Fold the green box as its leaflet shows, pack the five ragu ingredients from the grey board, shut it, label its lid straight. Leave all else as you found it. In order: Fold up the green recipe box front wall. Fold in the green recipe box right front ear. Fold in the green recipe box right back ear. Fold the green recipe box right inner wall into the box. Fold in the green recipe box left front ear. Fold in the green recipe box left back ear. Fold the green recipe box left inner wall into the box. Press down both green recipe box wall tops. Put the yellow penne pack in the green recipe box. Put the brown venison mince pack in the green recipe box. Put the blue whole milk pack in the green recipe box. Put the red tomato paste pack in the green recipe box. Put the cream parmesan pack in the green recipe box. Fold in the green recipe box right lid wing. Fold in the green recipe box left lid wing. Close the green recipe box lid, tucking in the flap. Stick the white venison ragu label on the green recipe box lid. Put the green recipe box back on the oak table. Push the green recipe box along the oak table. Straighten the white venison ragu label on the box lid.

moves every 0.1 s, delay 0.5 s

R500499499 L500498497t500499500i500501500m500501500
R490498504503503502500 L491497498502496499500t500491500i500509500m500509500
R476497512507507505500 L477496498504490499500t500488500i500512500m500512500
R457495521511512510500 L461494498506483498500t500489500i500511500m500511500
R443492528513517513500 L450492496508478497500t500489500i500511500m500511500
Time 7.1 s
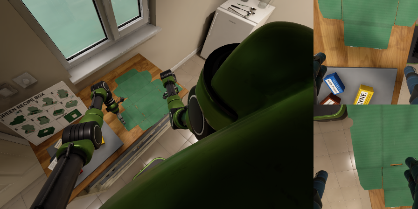C562 R530731380500600500434500575126t500425646i512574647m488574647e531653311 L436714343500600500566500425126t500575645i512426647m488426647e439621279 E459562

R434487530513521517500 L443490494509475496500t500489500i500511500m500511500
R431482529511524519500 L440489491510474497500t500489500i500511500m500511500
R436476527508527521500 L439487488511473497500t500499500i500500499m500500499
R445470523503528522500 L440485485511473498500t500491500i500507500m500507500
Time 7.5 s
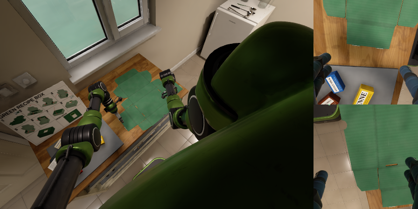C562 R524731384496600506439493579126t500425646i512574647m488574647e530652311 L430713343501600503572501431109t500564646i512438647m488438647e436625275 E459562

R452465520502529522500 L442484482512473498500t500497500i500504500m500504500
R456461518502530520500 L444483481512473499500
R452460514503532517500 L446483480512473499500t500493500i500506500m500506500
R444461509504533515500 L448481481512473499500t500483498i500514499m500514499
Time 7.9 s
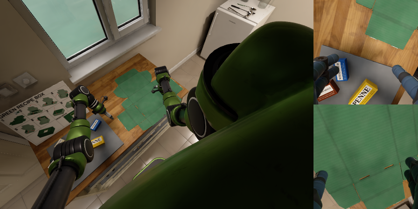C562 R501725395479595523468471590126t500425646i512574647m488574647e528650315 L410710341502599515590504458089t500554646i512447647m488447647e429633264 E459562

R436462501503533515500 L449480481512473500500t500495500i500504500m500504500
R431462493502533515500 L451479481512473500500t500506500i500496500m500496500
R430462484499532516500 L452479480512473500500
R430462476495530518500 L454477479512473500500
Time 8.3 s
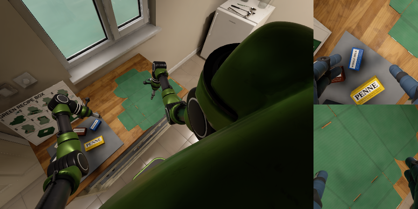C562 R485713401470589534506466594126t500425646i512574647m488574647e527650316 L391705336497596527599507487075t500546646i512454647m488454647e424640252 E459562

R433463469492527519500 L455476478513473500500
R436465463489525520500 L457474478513473500500
R440466459487522519500 L458474476513474499500
R445468456485520519500 L460472476513475499500
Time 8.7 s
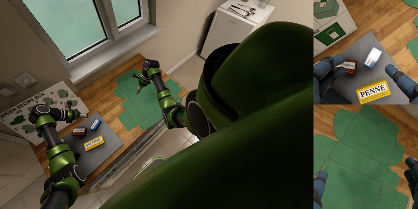C562 R464701400471584546544469584126t500425646i512574647m488574647e523652310 L376698331488592538598506518076t500547646i512454647m488454647e422645242 E459562

R458475463487514515500 L468477479511480499500
R475485476492508510500 L481486487507487500500
L492493494
R498497497499501502500
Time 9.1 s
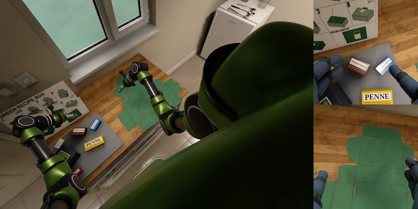C562 R445692391468583546568487572126t500425646i512574647m488574647e521653304 L363691325478587544590501543079t500549646i512453647m488453647e423649234 E459562

hold
hold
hold
hold
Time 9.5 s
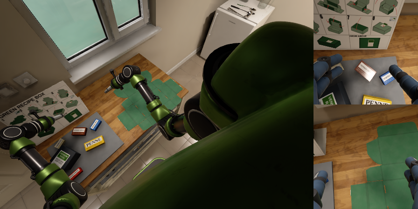C562 R435685382462583541577504563126t500425646i512574647m488574647e520654301 L355685320470583547581496559079t500549646i512453647m488453647e424651230 E459562

hold
L502499498
R502499498 L502499498
hold
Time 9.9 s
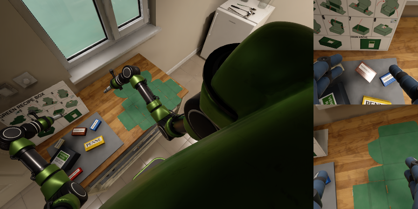C562 R434685381462583541577505563126t500425646i512574647m488574647e520654301 L354685320470583547581496559079t500549646i512453647m488453647e424651229 E459562

hold
R501499499
hold
hold
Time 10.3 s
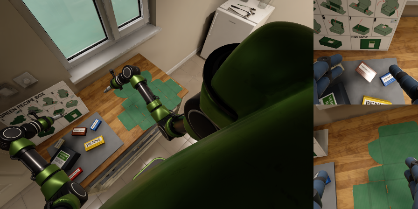C562 R435685381462583541577504563126t500425646i512574647m488574647e520654301 L355685320470583547581496559079t500549646i512453647m488453647e424651229 E459562

hold
B500495500
B499487501
B498477502
B497469503
B496461503
B495454504
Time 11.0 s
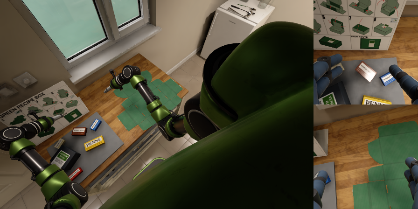C562 R435685381462583541577504563126t500425646i512574647m488574647e521654301 L355685320470583547581496559079t500549646i512453647m488453647e425651229 E459562

B495447504
B495442505
B495437505
B494434505
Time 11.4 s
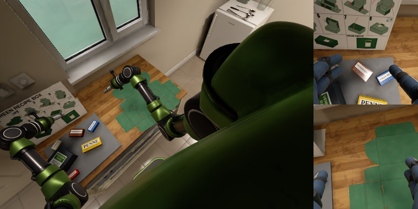C562 R436685382462583541577504563126t500425646i512574647m488574647e524654303 L356685320470583547581496559079t500549646i512453647m488453647e428651231 E459562

B494432505
B494431505
B494431506
B494433506
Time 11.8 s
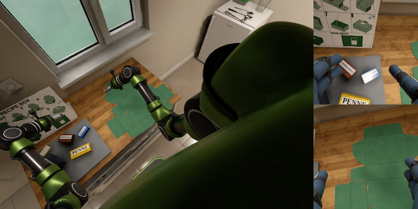C562 R435685381462583541577504563126t500425646i512574647m488574647e523654303 L355685320470583547581496559079t500549646i512453647m488453647e427651231 E459562

B494436505
B494440504
B495444504
B495450504
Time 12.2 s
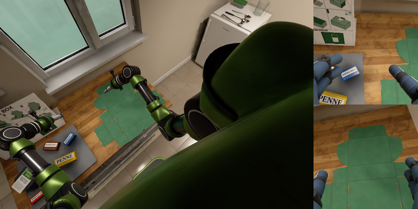C562 R435685381462583541577504563126t500425646i512574647m488574647e523654303 L355685320470583547581496559079t500549646i512453647m488453647e427651231 E459562

B496457504
B497466503
B498474502
B498482501
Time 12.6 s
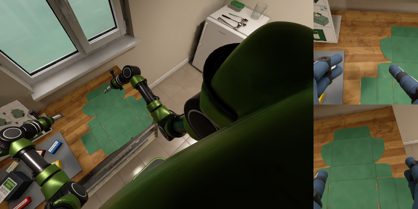C562 R434685381462583540577505563126t500425646i512574647m488574647e522654302 L354685319470583547581496559079t500549646i512453647m488453647e426651230 E459562

B499491501
hold
hold
hold
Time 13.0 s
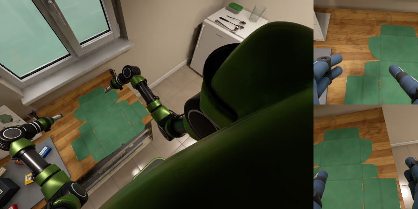C562 R434685381462583540577505563126t500425646i512574647m488574647e519654300 L354685319470583547581496559079t500549646i512453647m488453647e423651228 E459562

hold
hold
hold
hold
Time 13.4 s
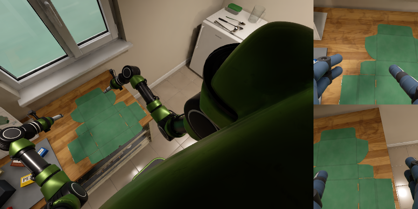C562 R434685381462583541577505563126t500425646i512574647m488574647e520654300 L354685319470583547581496559079t500549646i512453647m488453647e424651228 E459562

hold
hold
hold
R501501499 L501501499
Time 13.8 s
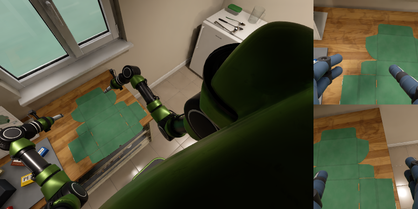C562 R435685381462583541577504563126t500425646i512574647m488574647e520654301 L355685320470583547581496559079t500549646i512453647m488453647e424651229 E459562

R501506499e499506501 L501505499e499506501
R501512499e499513501 L501512499e499513501
R501520499e499521502 L501520499e499521501
R501526500e499525501 L501526500e499525501
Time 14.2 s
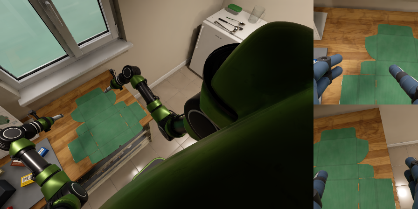C562 R435685381462583541577504563126t500425646i512574647m488574647e520654301 L355685320470583547581496559079t500549646i512453647m488453647e424651229 E459562

R501532500e499527501 L501532500e499527501
R501532500e499528501 L501532500e499527501
R501531499e499528501 L501532499e499528501
R501529499e499528501 L501529499e499528501
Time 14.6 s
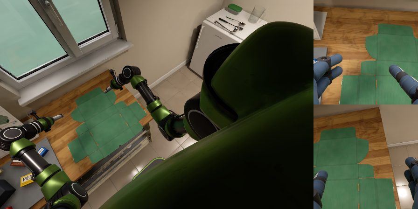C562 R435685381462583541577504563126t500425646i512574647m488574647e520654301 L355685319470583547581496559079t500549646i512453647m488453647e424651229 E459562

R501527499e499528501 L501527499e499528501
R501527499e499528501 L500526499e498528501
R500527499e499528501 L500527499e498528501
R500528499e499528501 L500527499e499528501
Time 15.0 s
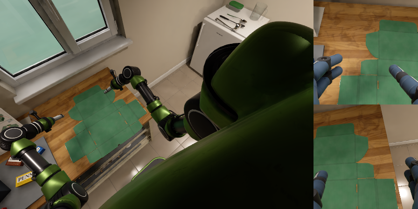C562 R435687381462583541577504563126t500425646i512574647m488574647e521656301 L355687320470583547581496559079t500549646i512453647m488453647e425652229 E459562

R500528499e499528501 L501528499e499528501
R501527499e499528501 L501527499e499528501
R501526499e499528502 L501527499e499528501
R501527499e499528502 L501527499e499528501
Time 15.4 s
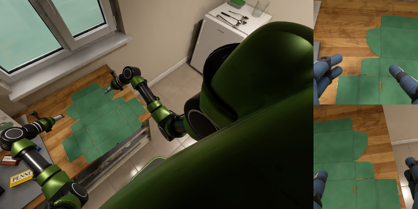C562 R435687381462583541577504563126t500425646i512574647m488574647e520655301 L355687320470583547581496559079t500549646i512453647m488453647e424651229 E459562

R501528500e499528502 L501528499e499528501
R501528500e499528502 L501527500e499528501
R501527500e499528502 L501527500e499528501
R501524499e499528502 L501524500e498528502
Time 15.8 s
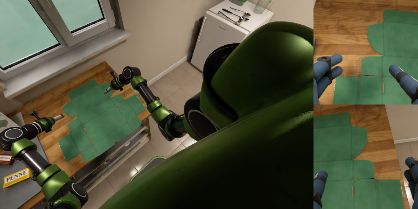C562 R435687381462583541577504563126t500425646i512574647m488574647e520656301 L355687320470583547581496559079t500549646i512453647m488453647e425652229 E459562

R501519499e498526502 L501519499e498525502
R501512499e498518502 L500512499e498518501
hold
hold
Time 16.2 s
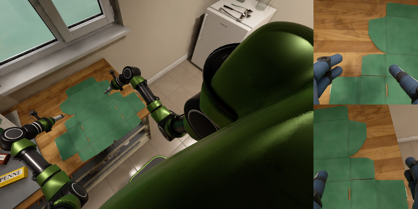C562 R435687381462583541577504563126t500425646i512574647m488574647e520656301 L355687320470583547581496559079t500549646i512453647m488453647e424652229 E459562

hold
hold
E508500
E531499
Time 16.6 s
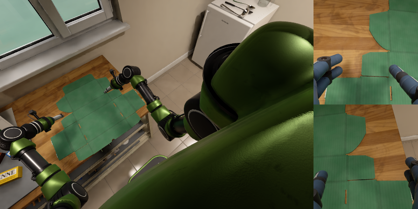C562 R435685381462583541577504563126t500425646i512574647m488574647e520655301 L355685320470583547581496559079t500549646i512453647m488453647e424651229 E459562

E564497
E597496
L501500499 E617495
E619496
E603496
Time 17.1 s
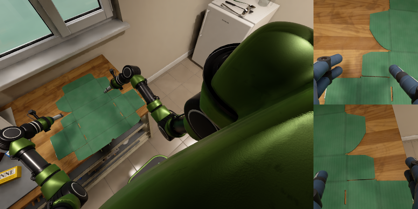C562 R437685382463583541578504562126t500425646i512574647m488574647e521654301 L356685322470583548582496558079t500549646i512453647m488453647e424651230 E460562

E570497
hold
hold
hold
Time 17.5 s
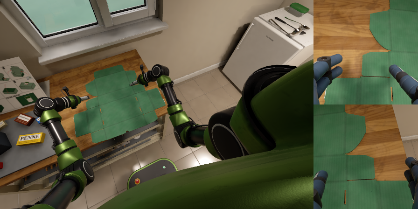C561 R498685396481583552596504528126t500425646i512574647m488574647e545655288 L400685371491583555597496522079t500549646i512453647m488453647e429651260 E482561

hold
hold
hold
R498520504 L499519503
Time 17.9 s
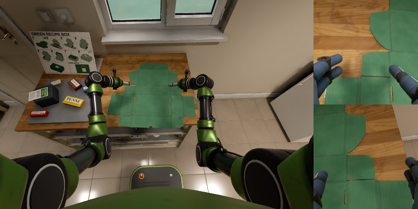C561 R546685390497583556600504498126t500425646i512574647m488574647e560655273 L445686394507583556600496493079t500549646i512453647m488453647e440651280 E499560

R496538508 L497538506
R495548508 L497549506
R496544505501499500500 L497545504
R498535500 L498535500
R499526495 L499525495
R499516488 L499515488
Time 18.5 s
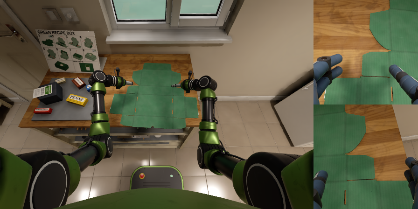C561 R548688390498583556600504497126t500425646i512574647m488574647e560655273 L447688396508583555600496492079t500549646i512453647m488453647e441651282 E500560

R499508482 L499508480
R499504474 L499505470500499500500
R498503467500499500500 L499505460499498499500
R498503462499498501500m500498501 L499504453499497499500
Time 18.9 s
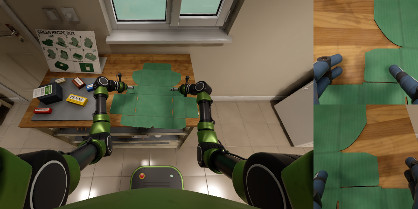C561 R546703391497583556600505498126t500425646i512574647m488574647e560655273 L446703397508583555600496492079t500549646i512453647m488453647e440651282 E500560

R498502459499497501500m500497501 L499504449499497498500m500499501
R498502458 L499504447499497498500
R498501459499498501500m500496502 L498504449499497498500
R498502463499498502500m500496502 L498504453498497499500
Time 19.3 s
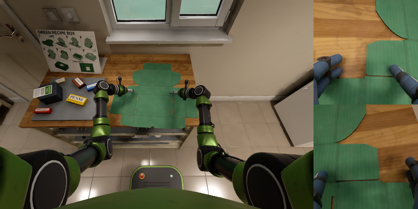C561 R546705387498582557600504499126t500425646i512574647m488576646e559657267 L445704392507582556600497492079t500549646i512453647m488453646e441654275 E500560

R499501469 L499504460498497499500
R499502475500499502500m500496502 L500504467m500501501
R499500480m500495502 L500502475499498498500
R499490489 L500492486
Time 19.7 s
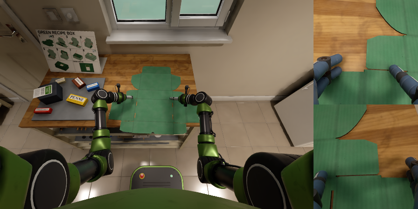C561 R545705373497583556600503502126t500425646i512574647m488576646e559659256 L445704375505582557600497495079t500549646i512453647m488452646e444658260 E500560

R499480498498501502500 L502482494498499499500m500501500
R499475505493503508500m500496501 L515477491494502505500
R498477507486507514500m500501499 L531478480489504512500
R499481507480510519500m500503499 L546479463484503519500
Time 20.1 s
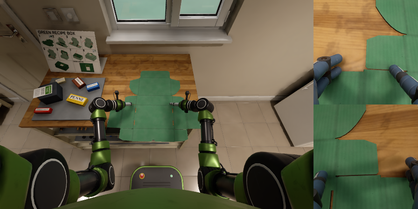C561 R545705365495582557600503504126t500425646i512574647m488575646e558659248 L444704365504582557600498497079t500549646i512453647m488452647e446659250 E500560

R500484508477512521500 L552478449483501522500
R503485512475513521500 L550477438484496521500
R505487516473514521500 L546479431487492516500
R508488521472516519500 L542488427489490507500
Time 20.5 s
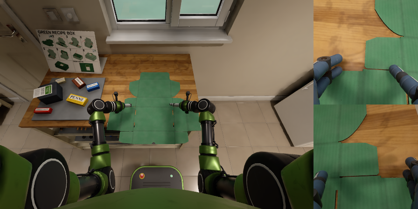C561 R545699365493584553600507502126t500425646i512574647m488570648e559659251 L447700362502584553600499497079t500549646i512453647m488453647e447659248 E500560

R510489526471517518500 L541497425491490499500
R512491531472519516500 L540503425492492493500
R514494534472520514500 L540505424493495490500
R514497533472521514500 L538504423494497488500
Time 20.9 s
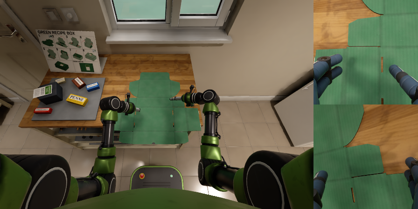C561 R545694368476593529594530482126t500425646i512574647m488574647e561657264 L464693343480591536597523496079t500549646i512453647m488453647e447659241 E500560

R514499531473522514500 L535502421494499488500
R513502526474522514500 L530500422494500488500
R512505522475523514500 L525497424493501488500
R511507518476523515500 L518495432493502489500
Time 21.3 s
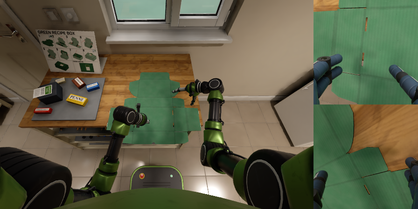C561 R548692377462592506581536453126t500425646i512574647m488574647e565652281 L477692319479595525598521503079t500549646i512453647m488453647e441657227 E500560

R509509515476524516500 L512494443494502490500
R509511512477524516500 L507496462
R509513510478524516500
R510515507479524515500 L502499492
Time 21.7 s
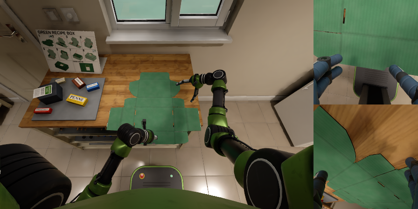C561 R551692385449586491563530429126t500425646i512574647m488574647e571644295 L487693298489597520599510503079t500549646i512453647m488453647e426652214 E500560

R510515505480523514500 L501500497499500499500
R510516503481523514500
R509515502483521512500
R507511500488515509500
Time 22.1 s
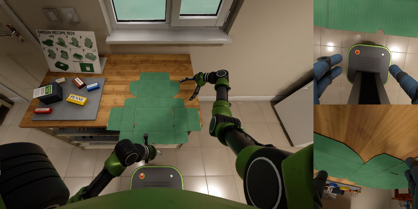C561 R554695390432571485538517409126t500425646i512574647m488574647e576638302 L491691281499599515600501501079t500549646i512453647m488453647e415647211 E500560

hold
hold
hold
hold
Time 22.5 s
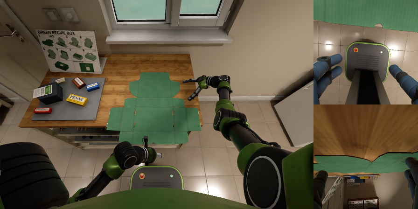C561 R557700392418556490512499401126t500425646i512574647m488574647e579634305 L491691280500599514600500501079t500549646i512453647m488453647e414647210 E500560

R498499499 L498508519
R497499500500501500500 L496516540
R497499500 L495523557500501500500
R497500500 L494525562
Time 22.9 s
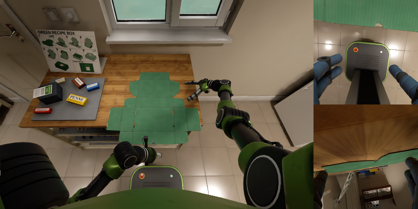C561 R558702393414550494502491400126t500425646i512574647m488574647e580633306 L492691280500599514600500501079t500549646i512453647m488453647e414647210 E500560

R497499500 L495525557
L495524546
L496522529
L497520514
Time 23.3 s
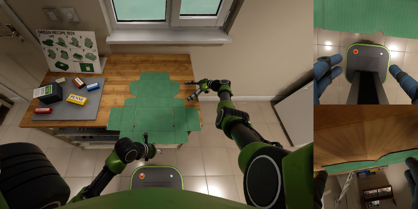C561 R558702393414550494501491400126t500425646i512574647m488574647e580634305 L491695289500599514600500501079t500549646i512453647m488453647e424650211 E500560

L498517504
R499499498 L500515500
L500515500
L500515500
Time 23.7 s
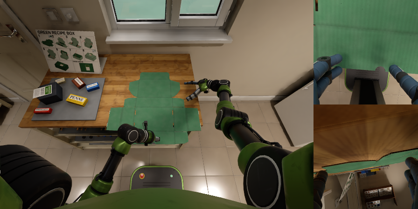C561 R557702393414550494501491400126t500425646i512574647m488574647e579634305 L489703305500599513600500500079t500549646i512453647m488453647e436655219 E500560

L499515500
L499514501
L499513501
L500512502
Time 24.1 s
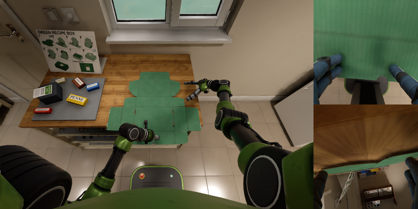C561 R557702393414550494501491400126t500425646i512574647m488574647e579635305 L489709307500599514600500500079t500549646i512453646m488453647e437656220 E500560

L500511502i500499500
R496499499 L500510502
R481499500500497500500 L500507501
R463499500500495500500
